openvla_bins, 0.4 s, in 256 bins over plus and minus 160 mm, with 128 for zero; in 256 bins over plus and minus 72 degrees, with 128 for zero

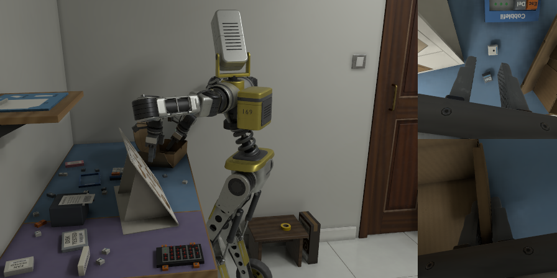R -219 43 2122, -57 73 37, 15 -35 92, 11. L -257 83 1738, -16 91 38, 11 -37 92, 30. Base. Camera 685, -1 -96 -29

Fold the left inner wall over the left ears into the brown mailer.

128 128 128 128 128 128 21 128 128 128 128 128 128 69 128 128 128
